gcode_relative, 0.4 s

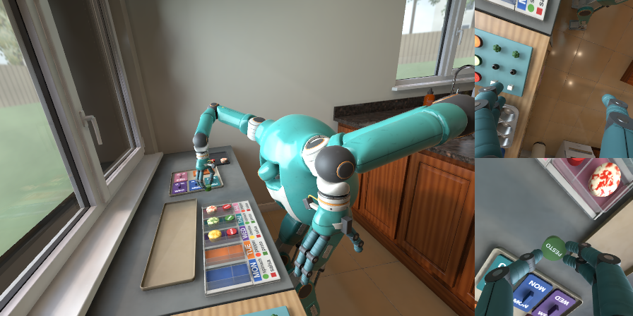R 372 -271 90, 2 1 -100, 83 56 2, 32, tips 0 -26 145, 12 25 147, -12 21 146. L 252 483 192, -1 2 -100, -100 -5 1, 126, tips 0 83 141, 12 -82 142, -12 -82 142. Base. Camera 558 800 604, -30 -89 -34, -93 35 -9

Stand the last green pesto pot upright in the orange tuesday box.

T1 G91 G1 X8.8 Y115.9 Z-0.8 A0.0 B0.0 C0.0 S17.1
